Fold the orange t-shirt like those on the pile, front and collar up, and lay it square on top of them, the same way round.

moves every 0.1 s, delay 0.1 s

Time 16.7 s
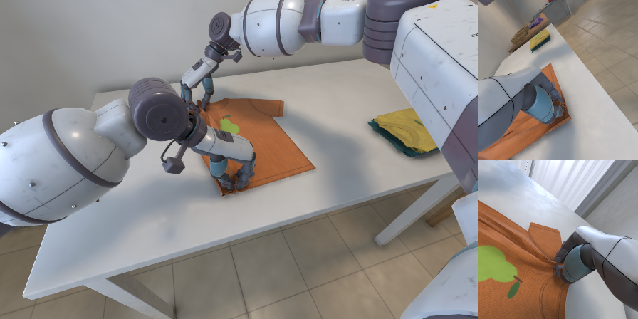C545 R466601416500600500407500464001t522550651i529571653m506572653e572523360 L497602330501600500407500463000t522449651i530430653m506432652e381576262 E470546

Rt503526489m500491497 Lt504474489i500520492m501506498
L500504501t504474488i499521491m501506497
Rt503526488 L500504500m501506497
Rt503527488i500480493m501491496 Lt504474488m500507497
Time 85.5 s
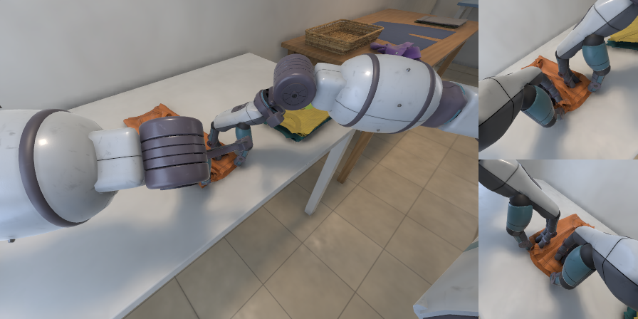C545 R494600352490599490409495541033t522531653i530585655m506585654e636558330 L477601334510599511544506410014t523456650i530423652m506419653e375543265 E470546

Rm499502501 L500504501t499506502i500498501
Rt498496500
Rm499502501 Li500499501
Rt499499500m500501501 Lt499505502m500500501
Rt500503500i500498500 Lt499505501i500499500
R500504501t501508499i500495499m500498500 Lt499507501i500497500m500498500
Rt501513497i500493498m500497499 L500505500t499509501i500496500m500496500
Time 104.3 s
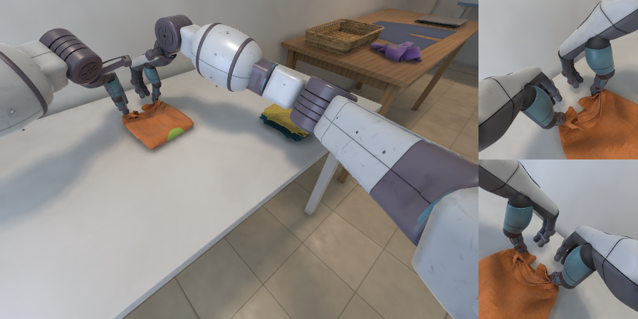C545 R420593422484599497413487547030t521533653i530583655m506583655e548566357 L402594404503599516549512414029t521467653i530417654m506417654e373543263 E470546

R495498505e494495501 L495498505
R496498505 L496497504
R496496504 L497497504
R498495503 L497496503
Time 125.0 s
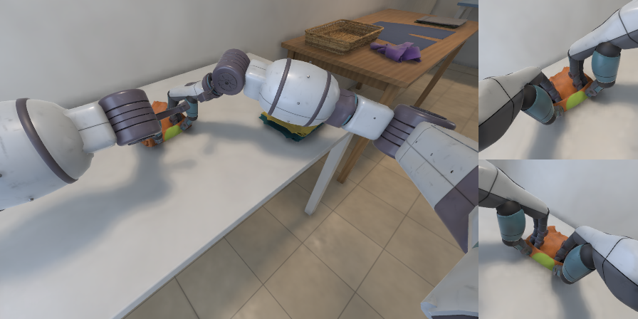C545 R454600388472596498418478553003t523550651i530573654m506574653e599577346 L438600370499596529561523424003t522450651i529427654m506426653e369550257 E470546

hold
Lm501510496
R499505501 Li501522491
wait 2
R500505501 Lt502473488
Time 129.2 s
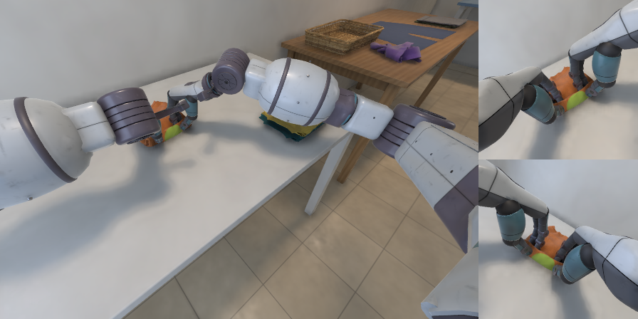C545 R454599388472596498418478553003t523550651i530573654m506574653e599577346 L438600370499596528561523424003t524450651i532427654m506427653e369550256 E470546

R499492502 L499493500499500499500
R499489502499500499500t502524490i499482493m500491497 L499490500498500498500t501475489i497520492m500509497
R499488501498500499500t501518493i499486495m500494498 L499488501t500482493i497516494m500507498
R499485501498500499500t500512497i499490497m500496499 L498485502499500498500t500488496i498511496m500505499e499488500
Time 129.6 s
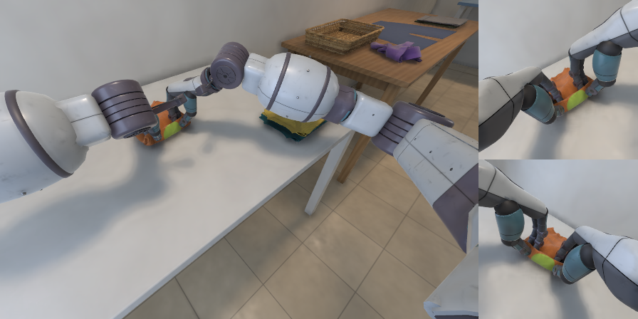C545 R454596389474596496418479553003t523550651i530573654m506573653e598575347 L438597370501596527561520424003t524450651i532427654m506427653e368549256 E470546

R499483502499500498500t500510497i500491497 L498483502499500498500t500490497i499510497m501504499e500488501
R499481502499499498500i500491497 L498481501498500498500t500487496i499511496m501505498e500489501
R498481502498499498500i500490497 L498481501498500498500t500489496i499510497m501504498e500490501
R497480503498500498500 L497480502498500498500
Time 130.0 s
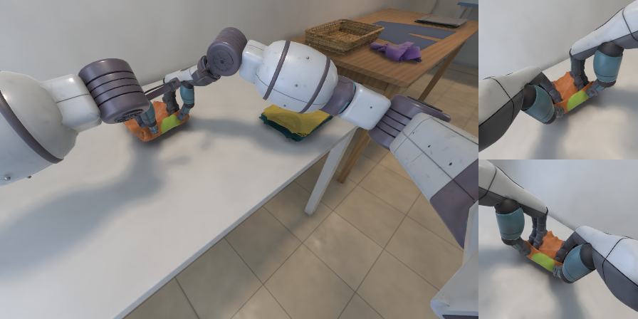C545 R454590389476597494417483553004t523549652i530573654m506573654e596572349 L437591371504597525562517423004t523452652i530428654m506427654e368545256 E470546

R497480503498500498500 L497480503498500498500
R497479503499500498500 L497480503
R497479504498500498500 L497479503498500499500
R497479504498500498500 L497479503498500498500e500487500
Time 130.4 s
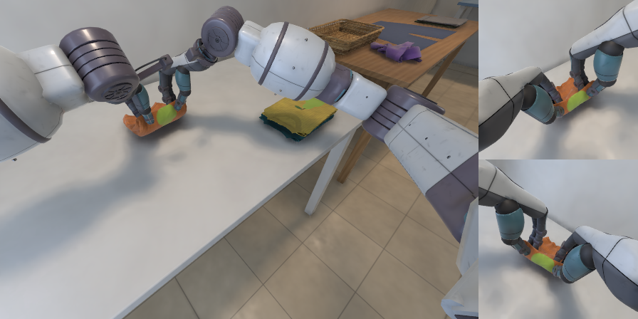C545 R453581390478597491417486553004t523549652i530572654m506573654e591568352 L436582372506597522562514423004t523452652i529428654m506428654e368541256 E470546

R497480503 L496480503498500498500e500487500
R497480503499500498500 L496479503499500498500e500488500
R497481503498500498500 L497479503499500498500
R497479503498500498500 L498479503498500498500
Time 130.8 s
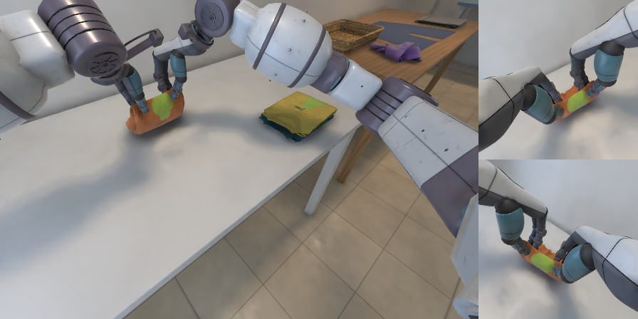C545 R451573391481598489416489554004t523549652i530572654m506573654e587564354 L435574373509598520562510423004t523452652i529428654m506428654e368536257 E470546

R498480502499500498500 L498480502
R499479502499500498500e493485505 L499479501499500499500
R500479501 L499479500499500498500
R500479501499500499500 L500479500e501487500
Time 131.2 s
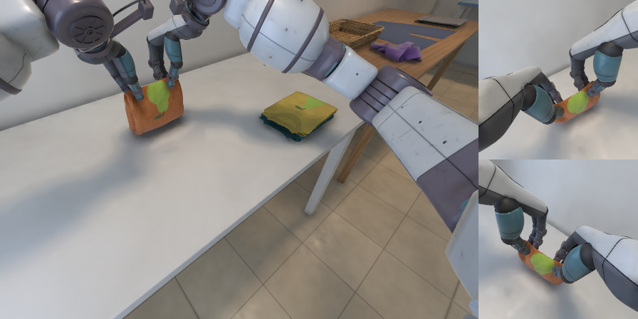C545 R451564392483598487416493554004t523548652i530572654m506573654e583559356 L434565374511598518563507422004t522452652i529428654m506428654e369532257 E470546

R500479501499500499500 L499479500499500499500
R500479500499500499500 L500479500
R500480500499500499500 L499480500499500499500
R499480501 L500480501499500499500
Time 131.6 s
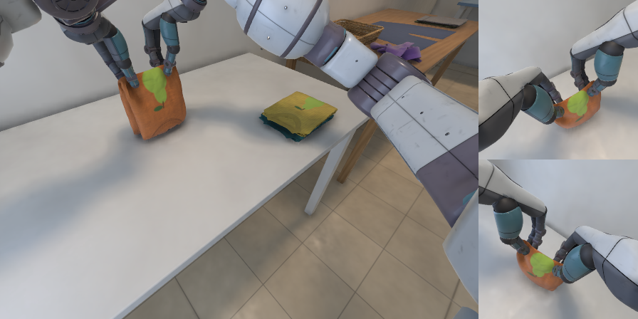C545 R451557392485598486416495554004t523548652i530572654m506573654e580555358 L434557374513598516563505422004t523452652i529428654m506428654e369527258 E470546

R500480501499500499500 L500479501499500499500
R500478500 L500479500
R500479500499500498500 L499479500499500499500e502487500
R499479500 L500479500
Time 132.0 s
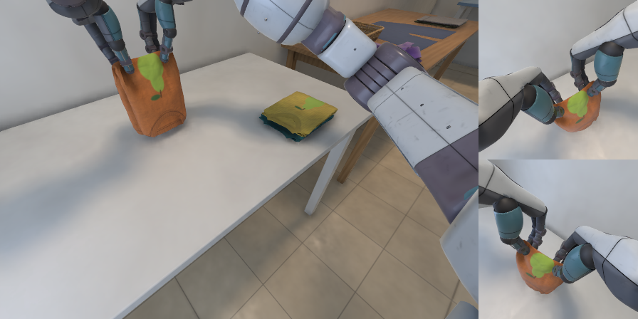C545 R451547392486598484416497554004t523548652i530572654m506573654e577550359 L434548374514598515563503422004t522452652i529428654m506428654e370524259 E470546

R500480500 L500479500499500499500
R500481501499501499500 L499482500
R500482501 L499483500499500499500
R499484500 L500485500
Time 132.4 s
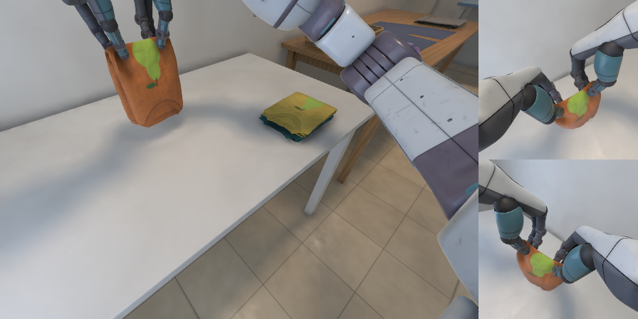C545 R450539392487598483416499554004t523548652i530572654m506573654e573546360 L434540374515598514563501422004t522452652i529428654m506428654e372519259 E470546

R500486500500499499500 L500486500
R500488501 L500487500
R500491501 L500490500499500500500
R500492500e498497501 L500493500e502493500
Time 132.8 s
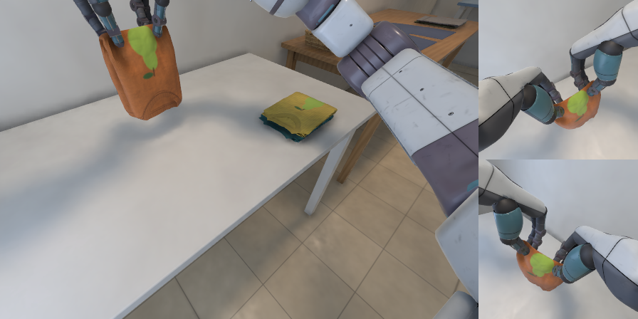C545 R450533392489598482416500554004t523548652i530572654m506573654e570542360 L434534374516598513563500422004t522452652i529428654m506428654e373517260 E470546

R501494500e499494501 L500494501e501493499
R501496501e501495500 L499495500
R500496501499501500500 L500496500500500499500
Rt500512496
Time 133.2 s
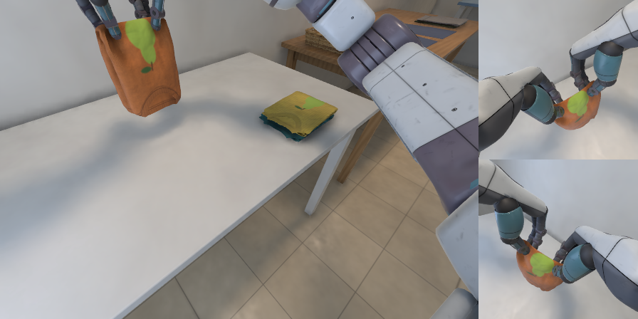C545 R451530392489598482416500554004t523548652i530572654m506573654e570540360 L434530374516598513563500422004t522452652i529428654m506428654e373513260 E470546

R500500500500500500500
R500500500
hold
hold
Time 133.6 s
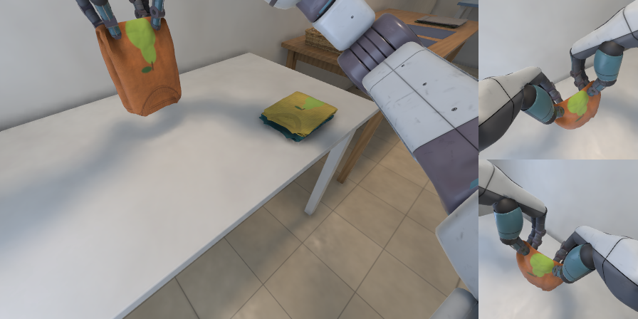C545 R450530392489598482416500554004t523548652i530572654m506573654e570540360 L434531374517598512563499422004t522452652i529428654m506428654e373514260 E470546

hold
hold
hold
hold
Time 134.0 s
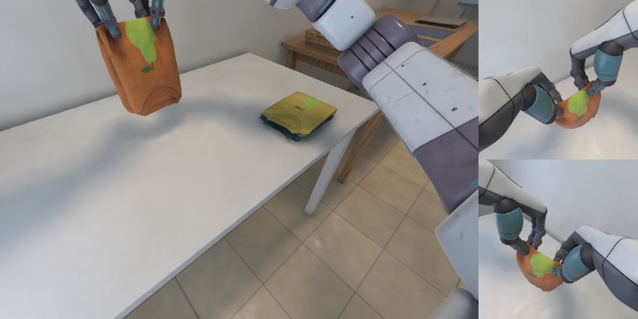C545 R450530392489598482416500554004t523548652i530572654m506573654e570540360 L434531374517598512563499422004t522452652i529428654m506428654e373514260 E470546

hold
hold
hold
hold
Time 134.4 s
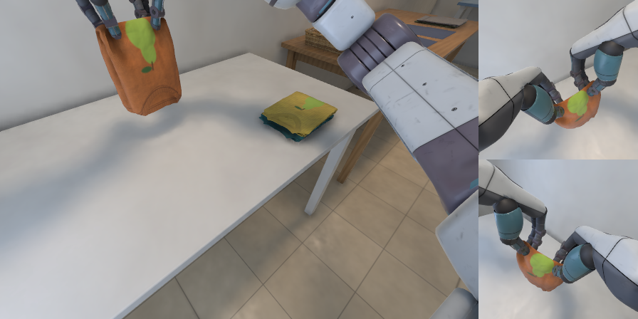C545 R450530392489598482416500554004t523548652i530572654m506573654e570540360 L434531374517598512563499422004t522452652i529428654m506428654e373514260 E470546

hold
hold
R502500500500501500500 L501499500
R503500499500502500500 L502499500500502500500
R507500498500503500500 L505500500500504500500
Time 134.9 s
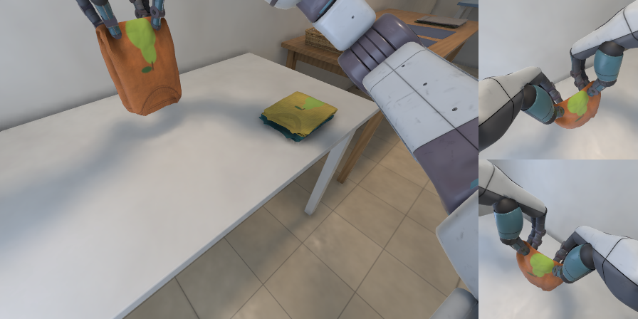C545 R451530392488598482417500555004t523548652i530572654m506573654e570540360 L434530374517598512563499422004t522452652i529428654m506428654e374514260 E470546

R510500497500505500500 L508500501500505500500
R514500496500507500500 L511500502500507500500
R517500496500509500500 L513499503500509500500
R520500495500510500500t501514495i499490496m500495498 L515500502500510500500
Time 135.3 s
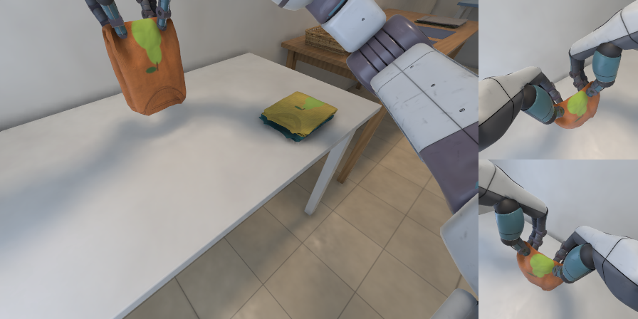C545 R455530391487598483421500562004t522548652i530572654m506573654e575540360 L438530375518598511556499417004t523452652i529428654m506428654e374515261 E470546

R521500494500511499500 L517500502500511500500
R522500493500511499500t501517494i499488496m500494498 L517500503501512500500i500510497
R521500493500511500500t502520492i500486494m500493497 L517500503501512500500t500488496
R521500494500511500500t503523491i500483494m501492497 L517500503500511500500
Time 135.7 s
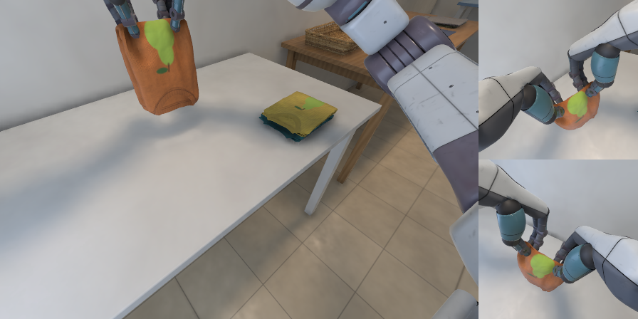C545 R464530389485598486432500574003t522549652i529572654m506573654e583540358 L444530376519598508542500409004t523452652i529429655m506428654e375516263 E470546

R521500494500511500500t502517493i500487495m501494497 L517500503500511500500e505500506
R522499494499511499500t501512496i499491497m500495498e521495494 L517499504500511500500
R522500494499512499500 L516500503500512500500t500486495i500511496m500505498
R521499494500512500500t502514495i499490496 L517499503500512499500t500487496i500510497m500504499
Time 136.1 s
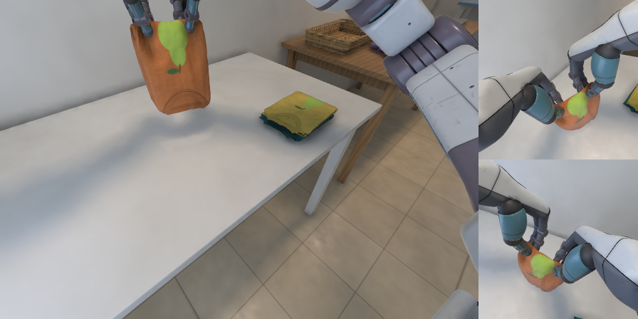C545 R473530386483598488445500584003t521548652i530571654m506573654e592540356 L452530377520598505526500404004t523453652i529429655m506428654e377517265 E470546

R521501494500511500500t502512496i500491497 L517501502500511499500
R521500494500511500500 L517499504501511500500
R521500494500511499500 L517500503500511500500i500510496m500505498
R520500494500510499500i499491497 L516500502500511500500t500486495
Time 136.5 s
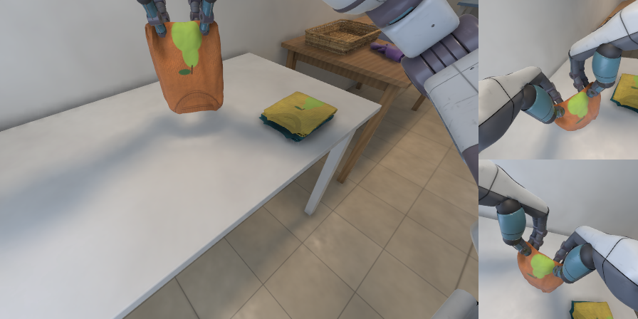C545 R482530384480598492460500592003t521548652i530572654m505573654e600539353 L459530378520598502510500400004t523453652i529429655m506428654e380519268 E470546

R518499495500510499500 L514500502500510500500
R515500496500508500500 L511500503500508499500
R511500496500506500500 L509500502500506499500
R508500498500504499500 L506500501500504500500
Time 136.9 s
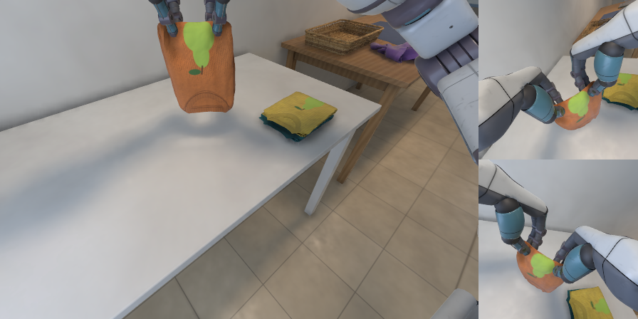C545 R488530382480598494471500596003t521548652i530572654m505573654e605538351 L464530379520598499498500400003t524453652i530429655m506429654e382521272 E470546

R505500498500503499500 L504500501500503500500
R502500499
hold
hold
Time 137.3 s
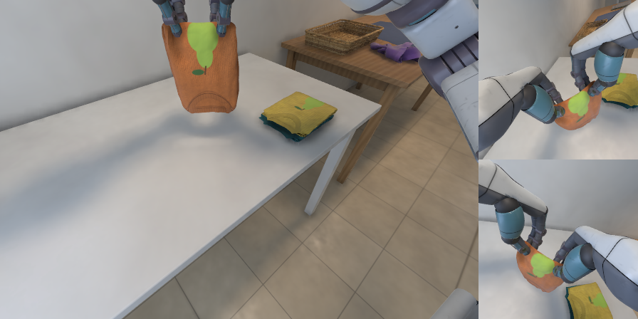C545 R491530382480598495476500597003t521548652i530572654m505573654e606538351 L466531380521598498493500400003t524453652i530429655m506429654e384521273 E470546

hold
L499500499
R499500500 L498500499
R496500499500499500500 L496500498 B500500498
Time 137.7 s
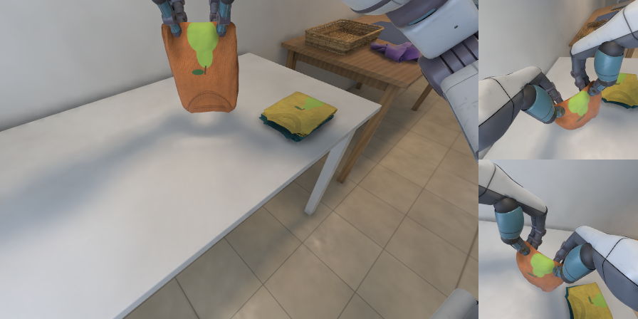C545 R490530382480598495476500597003t521548652i530572654m505573654e606538351 L466531379521598498493500400003t524453652i530429655m506429654e383521273 E470546

R494500498 L494500498500499500500 B500499496
R493500498500499500500 L492500497 B501499494
R491500497500499500500 L491499496500498500500 B501499493
R488500496500498500500 L489500495 B501498492
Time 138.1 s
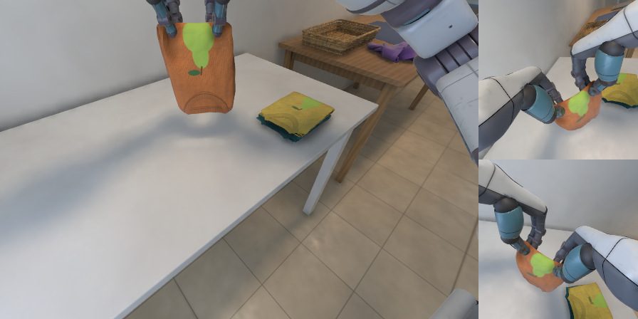C545 R488530381480598495475500597003t521548652i530572654m505573654e604538352 L463531378521598498494500400003t524453652i530429655m506429654e382522271 E470546

R485500495500498500500e490497504 L485500493500498500500e490499491 B501498491
R485499495500498500500 L484500492500498500500e488498487 B502498489
R483499494500497500500 L482499491500497500500 B502498488
R480500493500497500500 L480499491500497500500 B502497486
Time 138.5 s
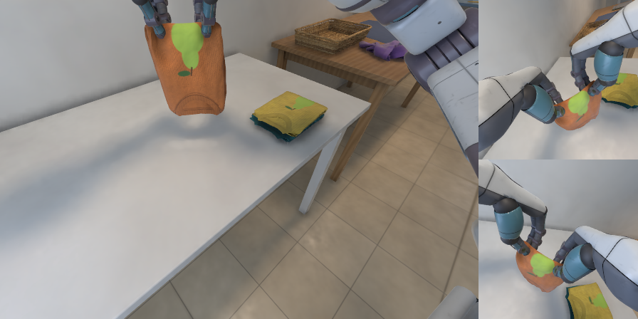C545 R482529379480598494472500596003t521548652i530572654m505573654e599537354 L457530375521598499498500400003t524453652i530429655m506429654e378522267 E470546

R478501492500497500500 L479500490500497500500 B501497485
R477500492500497500500 L477500489500497500500 B502497484
R476500490500496500500 L476500487500497500500 B502497483
R474500489500496500500 L473500486500496500500 B502496482
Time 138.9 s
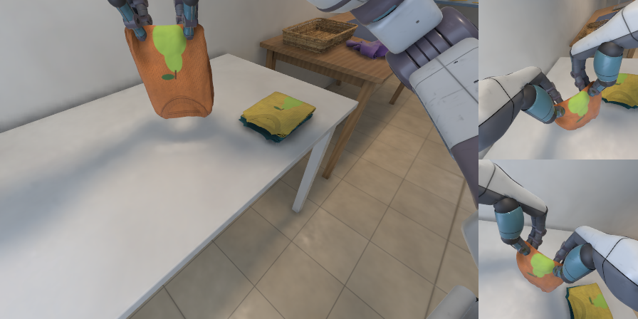C545 R472530375481598493467500594003t521548652i530572654m505573654e591537356 L448530371521598501502500400003t524453652i530429655m506429654e372523260 E470546

R472500488500496500500 L473501485500496500500e484499478 B502496480
R472499488500496500500 L472499483500496501500 B503496479
R471500486500496500500e476495505 L471499482499496501500 B503496479
R470500485500496500500 L470500481499496500500 B503495478
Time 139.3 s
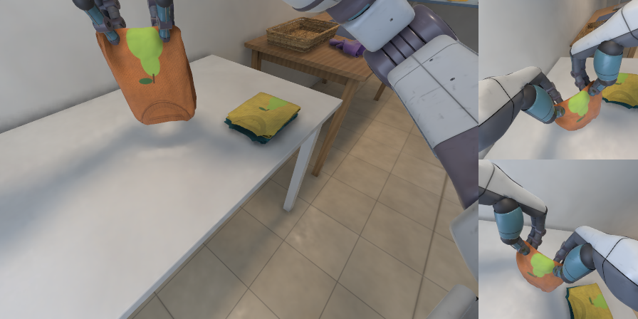C545 R462529371481598492462500593003t521548652i530572654m505573654e581536359 L438530365520598502507500400003t524453652i530429655m506429654e366523252 E470546

R469500484500495501500t502514495i500490496 L469500480500495499500 B503495477
R469500484500495501500t503517494i500487496m501494498 L470500479500495500500 B503495476
R468500483500495500500t503521492i499485494m501492497 L469500479500495500500 B503496476
R467500481500495500500t503520493i499486495 L468500477499495500500 B503495476
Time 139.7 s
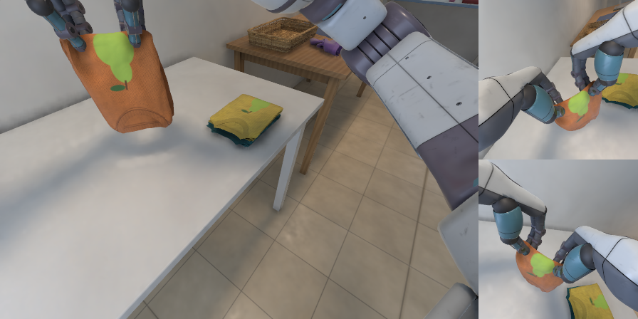C545 R450530364482598491456500590003t521548652i530571654m505573654e570535360 L426531357521598503514500401003t524453652i530429655m506429654e360525241 E470546

R466500480500495500500t502513496i499490497m500495498e471496502 L467499475499495500500e486500469 B503495475
R467500479500495500500t502514495i500490496m500494498e471495501 L469499475500495500500e486500467 B503495475
R469499479500494500500t503518493i499487495m500493497e471496500 L470500474500495500500e487501466 B503495474
R468500478500494500500t503518494e469497499 L469500473500495500500 B503495474
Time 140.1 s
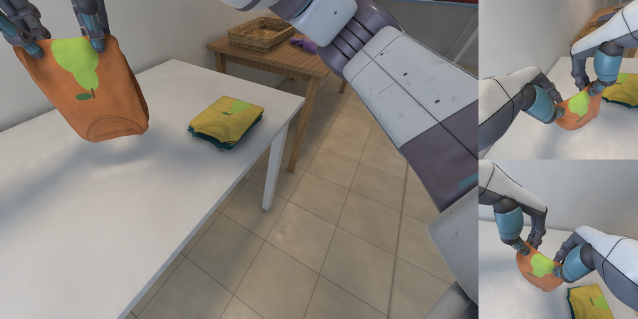C545 R436530356483598490450500586003t521548652i530571655m506573654e557533361 L413530347520598505522500402003t524453652i530429655m506429654e354526228 E470546

R468500478500495500500t503515495i500489496m501494497e469496498 L469500473500495500500 B503495474
R468500477500495500500t503518493i500487495m501493497e470498498 L470500473499495500500 B503495474
R469499476500495501500t504522492i500485494m501492497e471498497 L470500472499495500500 B503495474
R470500476500495501500t504525490i499482493m500490496e471498496 L472500471499495500500 B503495475
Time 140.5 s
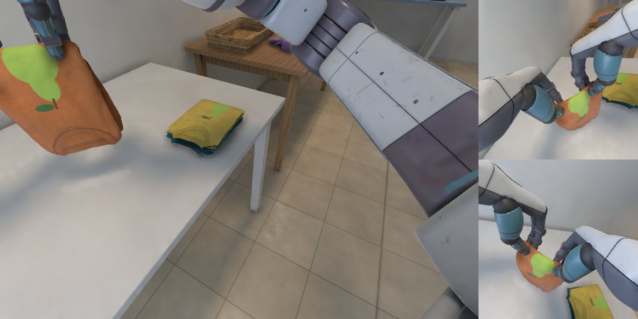C545 R421529345484598488442500581003t521548652i530571654m506573654e542532360 L399530334520598506530500405003t524453652i530429655m506429654e349527212 E470546

R471499475500495500500t504528488i499480492m500489495e471496495 L473499471500495500500 B503495475
R472500475500495500500t505531486i499478491m501488495e473497495 L473500471500495500500 B503495475
R473500476500495500500t504528488i499480492m501489495 L474500472500495500500 B503495476
R474500476500495500500t504525490i499482493m501490496 L475500472500495500500 B503495477
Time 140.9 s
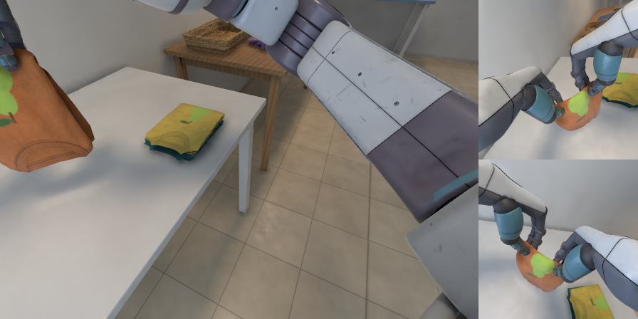C545 R409530335485598487436500577002t521549652i530571655m506572655e530531358 L387530322519598508537500407003t524453652i530429655m506429654e347528197 E470546

R475500476500495500500i499483493 L477500472499495500500 B503495477
R476500476500495501500i499482493 L478500472499495500500 B502496477
R478500477500496501500t503522491i499484493m500491496 L480499474500496500500 B502496478
R479500477500496500500t504526489i499482492m500490495e480495493 L481500474500496500500 B502496480
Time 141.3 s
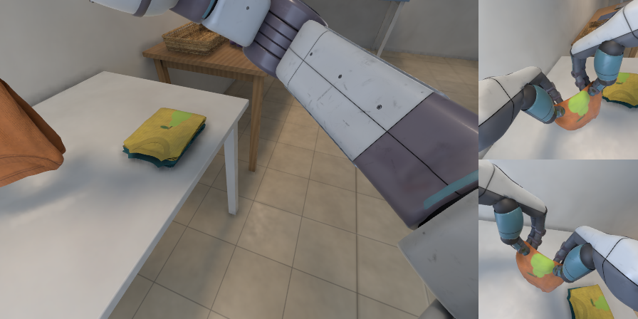C545 R398530325485598486431500572003t521549652i529571655m506572655e519530355 L378530310519598509544500410003t524453652i530429655m506429654e346530184 E470546

R480499478500496500500t504525490i500482493 L482500475500496500500 B503496481
R481500479500496500500t503519493i500486495m501492497 L483500476500496500500e503498472 B503496481
R483500480500496500500t504522491i500484493m501491496 L484500478499497500500 B502497482
R485500481500497500500t503516494i499488495m501493497 L486500479499497500500 B502497484
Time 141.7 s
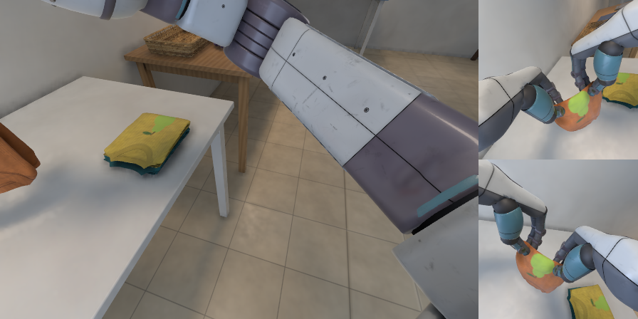C545 R390531316487598485427500568003t521548652i530571655m506572655e510529352 L371531300518598510549500413003t524453652i530429655m506429654e347532172 E470546

R486501482500497500500t502514495i499489496m500494497 L487500479500497500500 B502497485
R487499484500497501500 L487499481500497500500 B502497486
R488500486t502516495i500488496m500493497 L489500484500497500500 B501498487
R490500487500498500500 L492500486 B501498489
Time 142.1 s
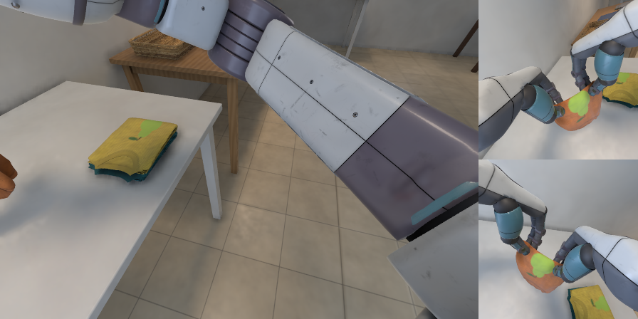C545 R385531309487598485424500565003t521548652i530572655m506572655e505528349 L366532293518598511552500415003t524453652i530429655m506429654e348532165 E470546

R492500488500498500500t502515495i500489496 L492499486500498500500 B501498491
R493499490500498500500t502514495i499489496m500494497 L493500488 B501498492
R494500493 L495500491500499500500 B501499493
R496500495500499500500 L496500494 B501499495
